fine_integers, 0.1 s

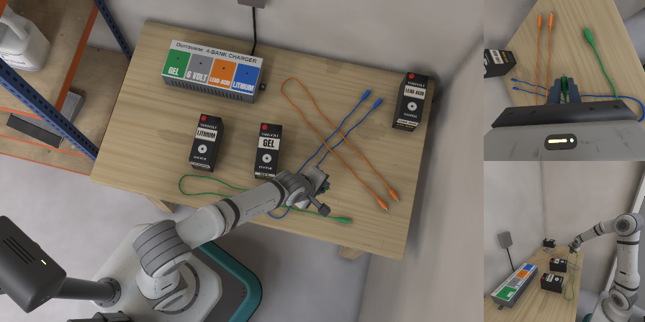R 545 -196 97, 46 -26 -85, -88 -1 -47, 14. Base. Camera 188 -281 1538, 19 21 -96, 61 -79 -6
54530,-19615,9747,-19763,20852,-7855,1353,0,0,0

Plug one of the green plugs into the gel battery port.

54096,-16465,11145,-16809,22083,-6153,7,1,-4,-5
